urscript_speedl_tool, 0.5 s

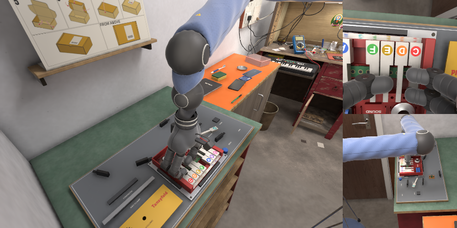R 19 474 338, -4 100 -6, -67 -7 -74, 16, tips 0 -21 158, 15 17 160, -15 18 159. Camera 524, -3 60 80, 100 4 0

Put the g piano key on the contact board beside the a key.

speedl(in_tool([0.001, 0.003, -0.038, 0.00, 0.00, 0.00]), a=5)
rq_move(232)
set_thumb([0.000, 0.005, 0.000])
set_index([0.000, 0.000, 0.000])
set_middle([0.000, -0.003, 0.002])
